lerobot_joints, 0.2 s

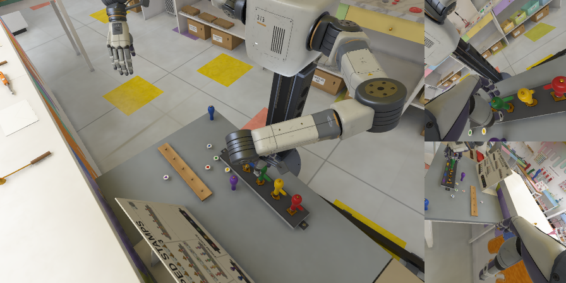R joints -39 117 42 97 129 -55 -32, 540 -320 1112, 0 0 -100, 65 76 0, 96, tips 15 -12 123, 21 106 124, 4 106 125, -13 107 122, -28 104 102. L joints 98 43 -109 83 123 -103 -133, 487 271 961, 2 3 -100, 99 15 2, 33, tips 15 -23 124, 24 -71 125, 7 -71 125, -10 -40 65, -21 -39 59. Torso joints 696. Base. Camera 885 500 1638, -42 -48 -77, -71 70 -5
{"right_j1.pos": -38.6, "right_j2.pos": 116.7, "right_j3.pos": 41.7, "right_j4.pos": 97.3, "right_j5.pos": 129.0, "right_j6.pos": -54.6, "right_j7.pos": -31.9, "right_grip.pos": 100, "right_thumb_x.pos": 15.0, "right_thumb_y.pos": -12.0, "right_thumb_z.pos": 123.1, "right_index_x.pos": 21.1, "right_index_y.pos": 105.7, "right_index_z.pos": 124.2, "right_middle_x.pos": 4.0, "right_middle_y.pos": 106.3, "right_middle_z.pos": 125.3, "right_ring_x.pos": -12.5, "right_ring_y.pos": 106.7, "right_ring_z.pos": 121.6, "right_little_x.pos": -28.1, "right_little_y.pos": 104.4, "right_little_z.pos": 102.2, "left_j1.pos": 98.1, "left_j2.pos": 42.8, "left_j3.pos": -109.3, "left_j4.pos": 82.6, "left_j5.pos": 122.6, "left_j6.pos": -103.3, "left_j7.pos": -133.0, "left_grip.pos": 34, "left_thumb_x.pos": 15.2, "left_thumb_y.pos": -23.0, "left_thumb_z.pos": 124.3, "left_index_x.pos": 24.1, "left_index_y.pos": -71.1, "left_index_z.pos": 125.2, "left_middle_x.pos": 6.7, "left_middle_y.pos": -71.0, "left_middle_z.pos": 125.3, "left_ring_x.pos": -9.8, "left_ring_y.pos": -40.2, "left_ring_z.pos": 65.2, "left_little_x.pos": -21.4, "left_little_y.pos": -39.1, "left_little_z.pos": 59.0, "t1.pos": 695.6, "forward.pos": 0.0, "left.pos": 0.0, "turn_left.pos": 0.0}

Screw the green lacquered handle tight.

{"right_j1.pos": -38.6, "right_j2.pos": 116.6, "right_j3.pos": 41.7, "right_j4.pos": 97.3, "right_j5.pos": 128.9, "right_j6.pos": -54.6, "right_j7.pos": -32.0, "right_grip.pos": 100, "right_thumb_x.pos": 14.9, "right_thumb_y.pos": -12.0, "right_thumb_z.pos": 123.1, "right_index_x.pos": 21.1, "right_index_y.pos": 105.6, "right_index_z.pos": 124.3, "right_middle_x.pos": 3.9, "right_middle_y.pos": 106.3, "right_middle_z.pos": 125.3, "right_ring_x.pos": -12.6, "right_ring_y.pos": 106.7, "right_ring_z.pos": 121.6, "right_little_x.pos": -28.2, "right_little_y.pos": 104.3, "right_little_z.pos": 102.2, "left_j1.pos": 97.9, "left_j2.pos": 49.8, "left_j3.pos": -108.6, "left_j4.pos": 84.0, "left_j5.pos": 129.7, "left_j6.pos": -92.4, "left_j7.pos": -112.9, "left_grip.pos": 34, "left_thumb_x.pos": 15.1, "left_thumb_y.pos": -22.7, "left_thumb_z.pos": 124.3, "left_index_x.pos": 24.2, "left_index_y.pos": -71.5, "left_index_z.pos": 125.3, "left_middle_x.pos": 6.7, "left_middle_y.pos": -70.8, "left_middle_z.pos": 125.2, "left_ring_x.pos": -9.8, "left_ring_y.pos": -40.2, "left_ring_z.pos": 65.9, "left_little_x.pos": -21.1, "left_little_y.pos": -39.2, "left_little_z.pos": 58.8, "t1.pos": 696.1, "forward.pos": 0.0, "left.pos": 0.2, "turn_left.pos": 0.0}
